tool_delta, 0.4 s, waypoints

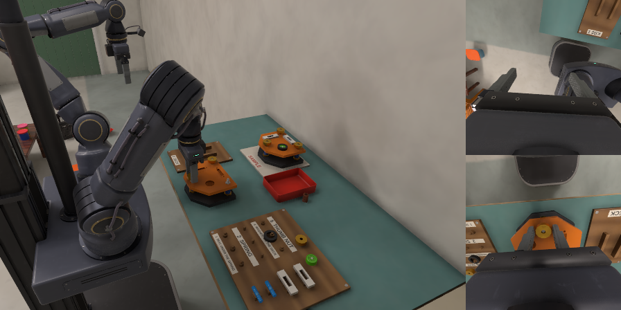R -118 592 802, 0 100 -1, -42 1 91, 37. L -398 387 1140, 0 100 0, 49 0 -87, 110. Base. Camera 663, 1 54 84, 100 -2 0

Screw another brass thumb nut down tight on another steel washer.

R501500499499499432500 L500500500 B500500500
